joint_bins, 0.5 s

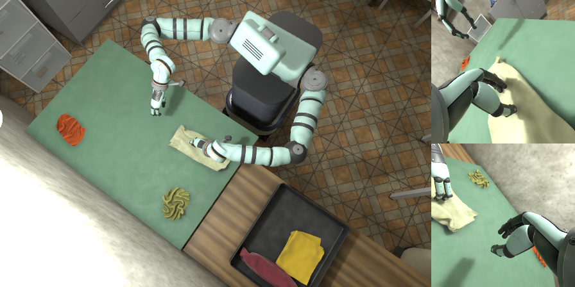R joints 89 82 -33 116 106 -102 79, 605 -244 124, 6 1 -100, 99 13 6, 26, tips 12 20 105, 18 59 106, 4 58 105. L joints 113 45 -74 82 128 -66 -10, 623 -31 14, 1 -2 -100, -9 100 -2, 39, tips 12 -13 104, 18 -65 105, 3 -65 105. Torso joints 39. Base. Camera 823 202 1245, -20 -15 -97, -57 82 -1

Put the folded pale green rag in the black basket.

128 128 128 128 128 128 128 83 128 128 128 128 128 128 128 128 128 129 125 128 125 128 128 128 65 128 124 128 128 133 128 128 131 128 128 128 128 128
